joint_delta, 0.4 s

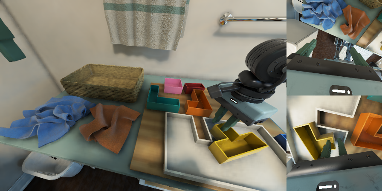R joints 147 58 -93 122 -74 96 -39, 444 -257 55, -1 0 -100, 97 23 -1, 22. L joints 20 138 54 98 140 -104 45, 414 264 287, 0 0 -100, 0 -100 0, 110. Torso joints 219. Base. Camera 257 0 328, 78 0 -63, 0 -100 0

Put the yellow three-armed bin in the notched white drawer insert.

R496501499502496497501478 B500500500
